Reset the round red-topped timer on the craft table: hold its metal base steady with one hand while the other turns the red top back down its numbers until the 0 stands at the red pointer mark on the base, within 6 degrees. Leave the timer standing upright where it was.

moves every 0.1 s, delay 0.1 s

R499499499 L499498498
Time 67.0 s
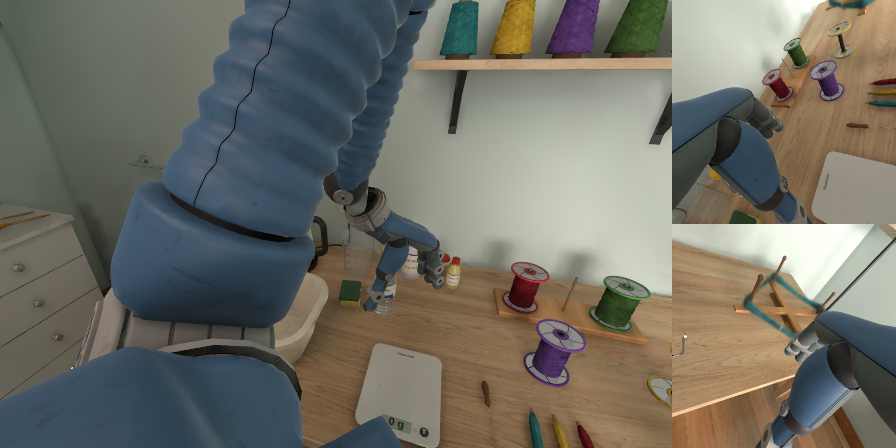C527 R706615250500600500590500544154t526483696i537667699m507668700r478668694e607474193 L538615392500600500410500456153t526517696i537333698m507332700r478331694e514455330 E563527

L499498499
Li502500500m501500500r500517502
Li503500500m502500500r500566490
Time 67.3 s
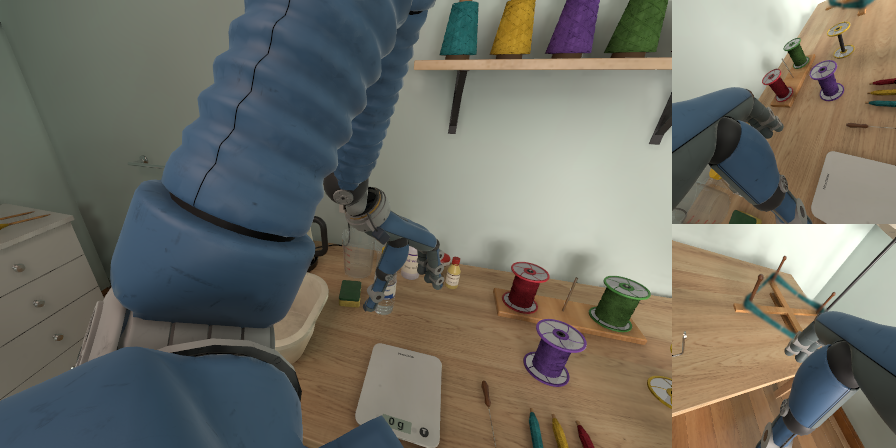C527 R706615250500600500590500544154t526483696i537667699m507668700r478668694e607474194 L538615392500600500410500456153t526517696i537333699m507332700r478335694e514455330 E563527

R500498498 Li504500500m503500500r502593454
Lm503500500r504579417
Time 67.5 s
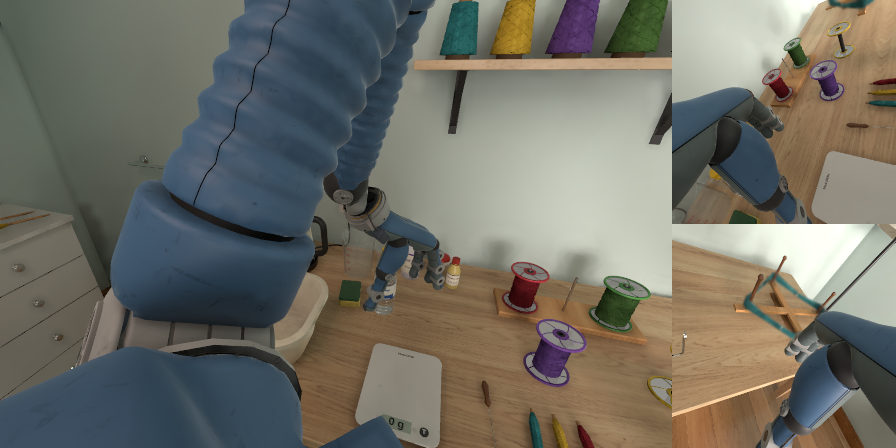C527 R706615250500600500590500544154t526483696i537667699m507668700r478668694e607474194 L538615392500600500410500456153t526517696i540333699m509332700r478399681e514455330 E563527

Lr504537426
hold
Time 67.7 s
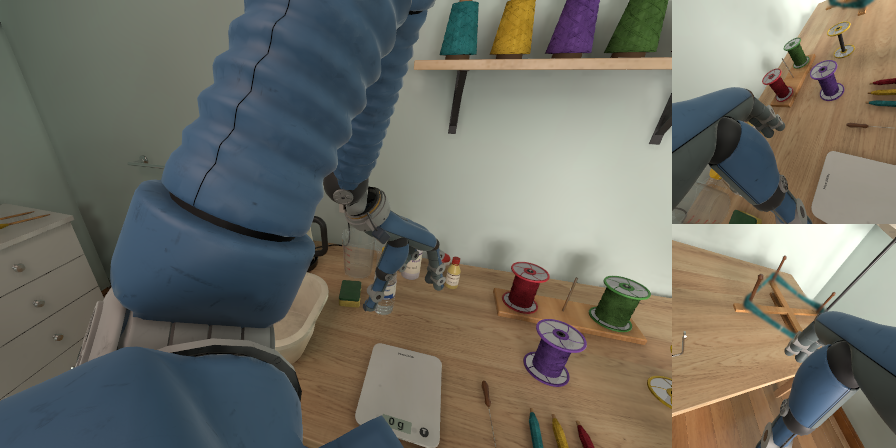C527 R706615250500600500590500544154t526483696i537667699m507668700r478668694e607474193 L538615392500600500410500456153t526517696i541333699m511332700r481436618e514455330 E563527

hold
hold
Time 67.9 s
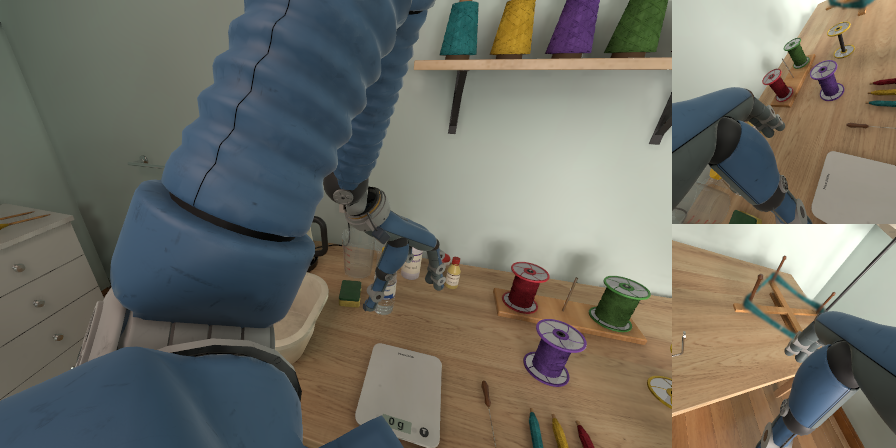C527 R706615250500600500590500544154t526483696i537667699m507668700r478668694e607474193 L538615392500600500410500456153t526518696i541333699m511332700r482436607e514455330 E563527

Ri499500500m500497500
Ri496500500m500469498r500484502 Lr500499499
Ri493500499m501430477r500434490
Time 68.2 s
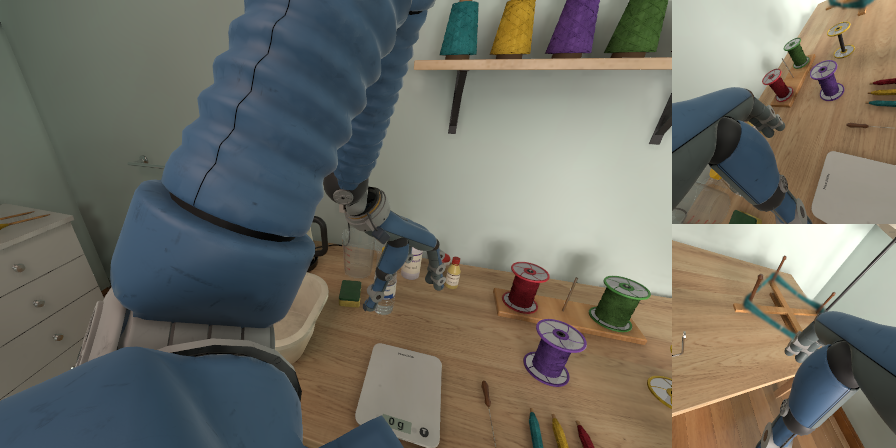C527 R706615250500600500590500544154t526483696i536667698m507659700r478665694e607474193 L538615392500600500410500456153t526518696i541333699m511332700r482436607e514455330 E563527

Ri491500499m503414440r502406454
Rm503438433r504420417
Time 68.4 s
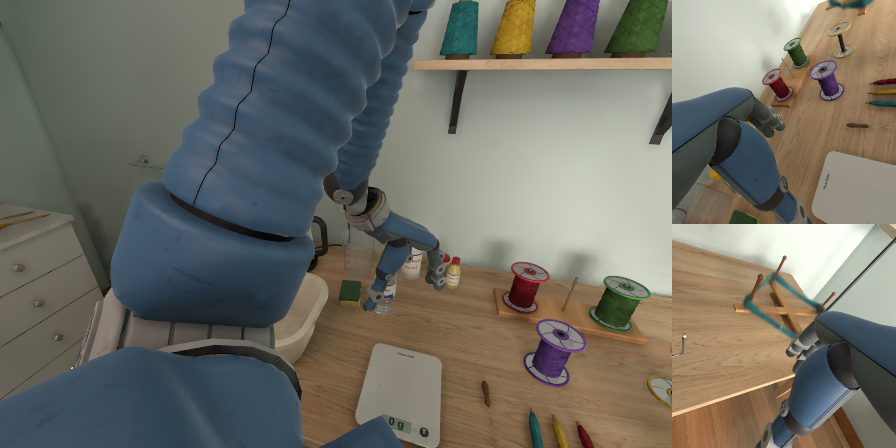C527 R706615250500600500590500544123t526483696i530667698m508596674r478601681e607474193 L538615392500600500410500456153t526518696i541333699m511332700r482435606e514455330 E563527

Rm503474452r504464426
Rm501494481r502493460
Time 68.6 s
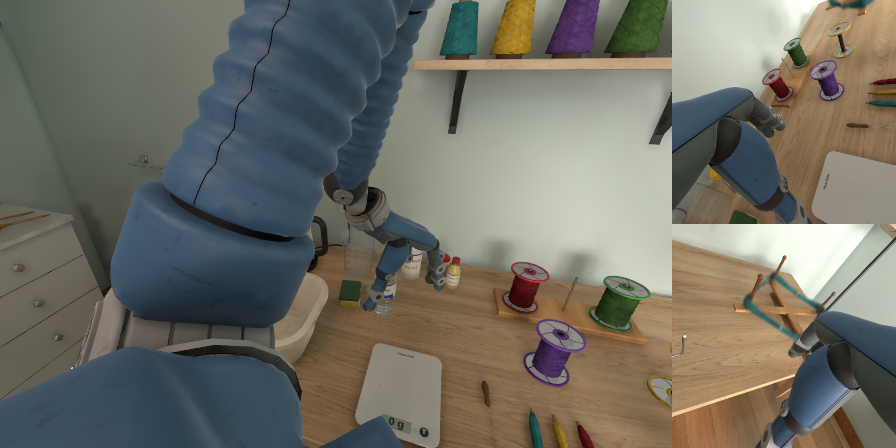C527 R706615250500600500590500544111t526482696i527667697m510571631r481564618e607474194 L538615392500600500410500456153t526518696i541333699m511332700r482435606e514455330 E563527

Rm500498490r500500488
Rm500500493
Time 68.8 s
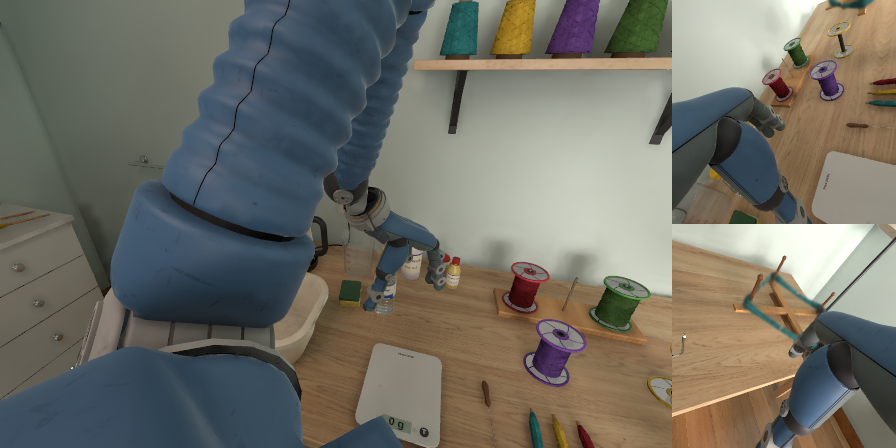C527 R706615250500600500590500544110t526482696i527667697m510570625r482564607e607474194 L538615392500600500410500456153t526518696i541333699m511332700r482435606e514455330 E563527

R498496500501500500500t500506502i500486502r500500499 L500497499t500494502i500510501m500507500
R495490502502500501500t500512502i500481502 L501493500t500488502i500516501m500512500
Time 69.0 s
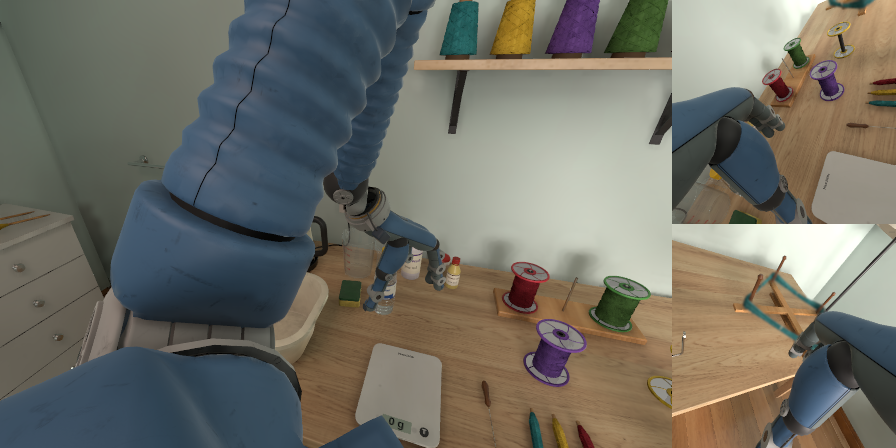C527 R706615250500600500590500544107t527483697i527663698m510570620r481564606e607474193 L538615392500600500410500456153t527517697i541336699m511334700r482435606e514455330 E563527

R489482508503500501500i500483501 L502489502501500500500m500512500
R480475516505500503500t500512500i500487500 L505485507502500501500t500488500i500511500m500512500
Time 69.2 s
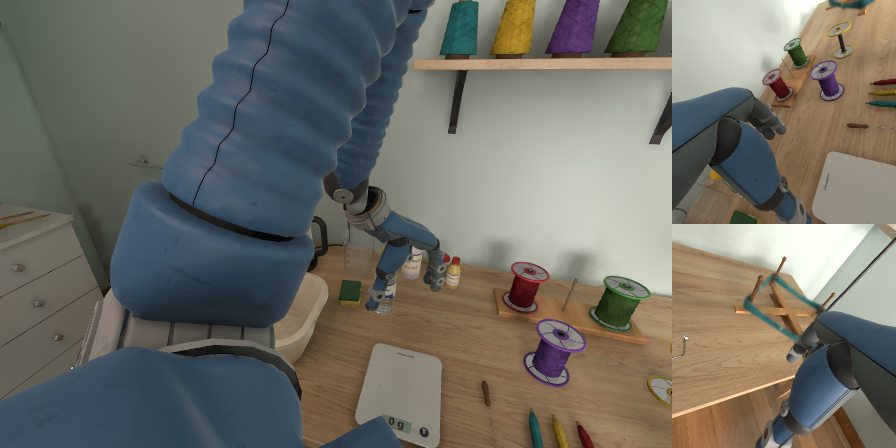C527 R705613251499600501590500544090t527493699i527648700m511570620r482564606e606473192 L539614392500600500410500456135t527507699i541348700m511343700r482435606e513455329 E563527

R471471526508500504500t500510499i500487500 L509484513t500490499i500512500m500512500
R462471535510500506500t500510499i500487500 L514485521503500501500t500490500i500512500m500512500
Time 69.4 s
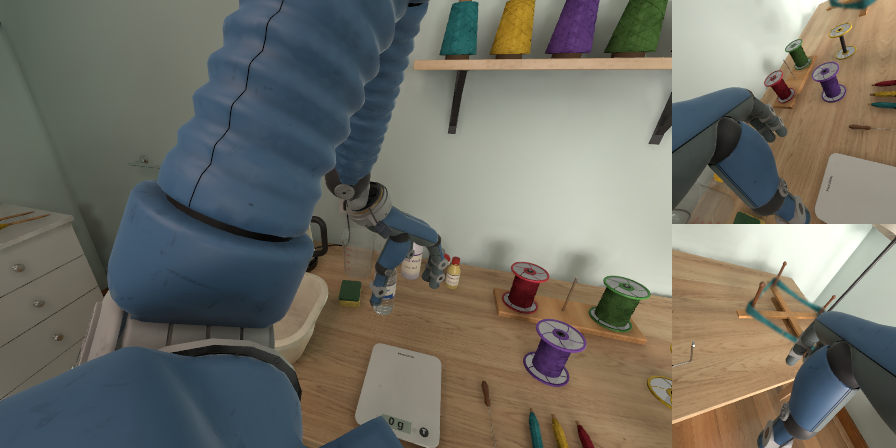C527 R701609255498600505590500544080t527500698i527641700m511570620r482564606e604470191 L540611394499600501410500456122t527500698i541355700m511351700r482435606e513454328 E563527

R457473540513500507500t500511500i500487500 L518486527503500501500t500488500i501511500m500512500
R453475544514499508500t500513500i500495500 L521488532505500502500t500488500i501512500m500512500
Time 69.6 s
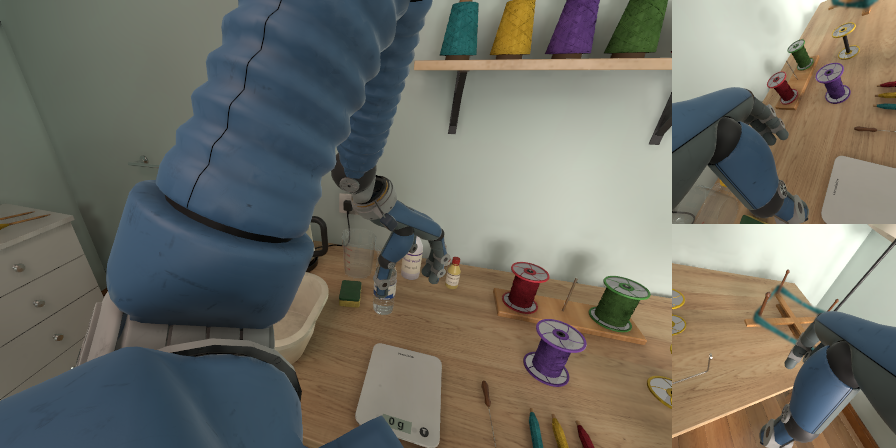C527 R694604262495599511590500544070t527506698i527632700m511570620r482564606e602467189 L543609399498600502410499456108t527494698i541362700m511358700r482435606e514454327 E563527

R452477544516499509500t500513500i500495500 L523489535506500502500t500489500i500512500m500512500
R451479544517499510500t500511500i500496500 L524491535506500502500t500490500i500510500m500512500
